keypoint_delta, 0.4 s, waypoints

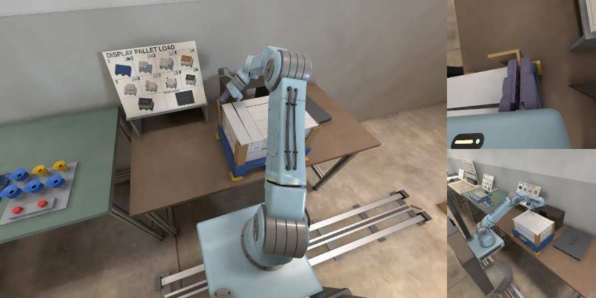R -7 503 676, -71 66 -25, -29 6 96, 3. Base. Camera 770, 0 80 60, 100 0 0

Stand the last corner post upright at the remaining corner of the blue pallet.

R511506494492494507495492499 B500500500
